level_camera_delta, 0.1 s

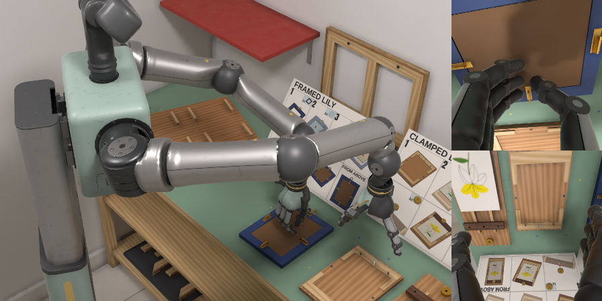R 365 1209 1231, 0 100 0, -67 0 74, 126, tips 0 -82 141, 23 80 144, 0 80 143, -23 79 144. L 194 1385 1456, 1 100 -1, 87 0 50, 6, tips 0 13 145, 23 -11 147, 0 -11 147, -23 -11 147. Base. Camera 1443, 0 61 80, 100 1 0

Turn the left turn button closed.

R500500500t500500500i500500500m500500500 L478500523500550500501t500500500i500500500m500500500r500500500 B500500500
